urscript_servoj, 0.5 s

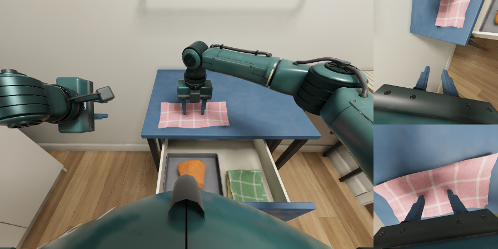R joints 85 11 -90 69 86 -88 -122, 534 -27 194, 0 0 -100, -1 -100 0, 56. L joints 86 71 -82 144 49 -80 -15, 425 231 307, 71 -2 -70, -70 0 -71, 30. Torso joints 292. Base. Head 0 48. Camera 108 0 593, 67 0 -74, 0 -100 0
servoj([1.4888, 0.1933, -1.5693, 1.1995, 1.4981, -1.5307, -2.1284]) # right
rq_move(125) # right
servoj([1.4977, 1.2341, -1.4367, 2.5101, 0.8520, -1.3895, -0.2545]) # left
rq_move(186) # left
set_torso([0.292])
set_base([0.000, 0.000, 0.0000])
set_head([-0.0016, 0.8384])

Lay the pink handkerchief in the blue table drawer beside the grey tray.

servoj([1.4750, 0.1913, -1.5741, 1.1941, 1.4883, -1.5188, -2.1310]) # right
set_head([-0.0016, 0.8370])
